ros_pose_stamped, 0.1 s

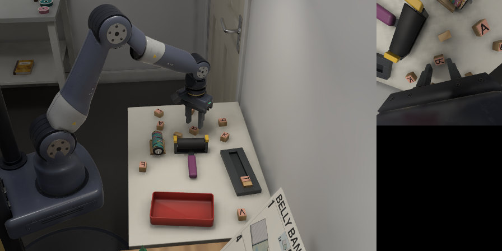R 538 13 49, 0 0 -100, -45 89 0, 39. Base. Camera -64 -1048 1000, 37 69 -62, 88 -47 1
pose: {position: {x: 0.5382, y: 0.0126, z: 0.0494}, orientation: {x: 0.233, y: -0.973, z: -0.001, w: 0.002}}
gripper: {position: 0.0389}
base: {forward: 0.0000, left: 0.0000, turn_left: 0.000}

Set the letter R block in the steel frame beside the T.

pose: {position: {x: 0.5376, y: 0.0123, z: 0.0428}, orientation: {x: 0.233, y: -0.973, z: -0.001, w: 0.002}}
base: {forward: 0.0000, left: -0.0001, turn_left: 0.000}
